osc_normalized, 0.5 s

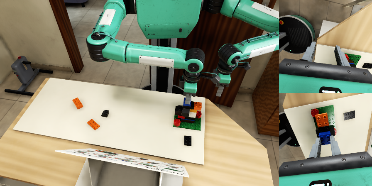R 569 70 170, 0 1 -100, 98 -18 0, 25. L 459 237 110, 1 0 -100, 98 -18 1, 52. Base. Camera 1188 -89 877, -68 -5 -73, -3 100 -5

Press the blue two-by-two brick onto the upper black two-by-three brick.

[-0.003, 0.000, 0.001, 0.000, 0.000, 0.000, 0.06, 0.000, 0.000, 0.000, 0.000, 0.000, 0.000, 0.06, 0.000, 0.000, 0.000]
